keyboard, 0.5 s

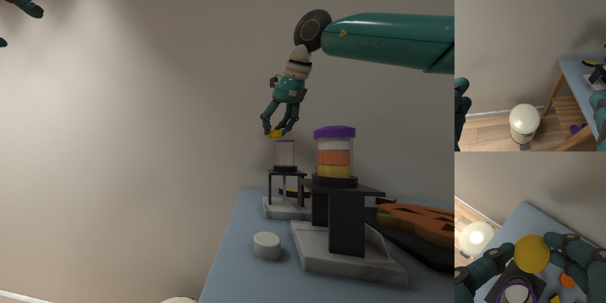R 143 -67 459, -16 79 59, 90 -13 41, 32, tips 0 -25 146, 12 22 146, -12 27 147. L -333 -190 226, 35 48 80, 93 -5 -37, 126, tips 0 75 145, 12 -74 147, -12 -74 147. Base. Head -1 0. Camera 959, 0 0 100, 100 0 0

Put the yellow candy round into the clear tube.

R> d7 f4 s44 e3 x14 thumb 0 2 -1 index 0 -1 0 middle 0 -2 0
